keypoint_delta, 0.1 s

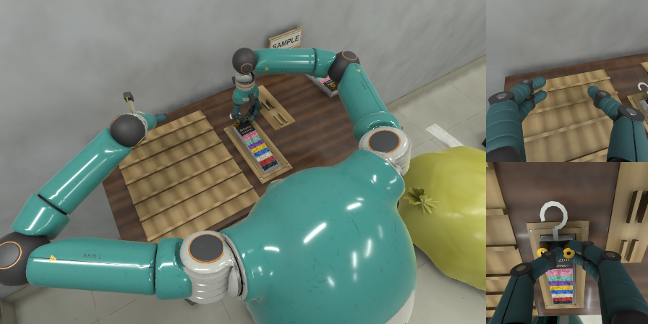R -8 750 695, 0 100 0, 86 0 51, 7, tips 0 -13 145, 12 11 146, -12 13 146. L -307 625 580, -19 65 74, 97 0 25, 63, tips 0 41 146, 12 -40 147, -12 -40 146. Base. Camera 811, -2 83 56, 100 3 0

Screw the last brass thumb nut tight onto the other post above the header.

R499500501505500513497500486t500508497i500495498m500492497 L500500500504500501496500499t500500500
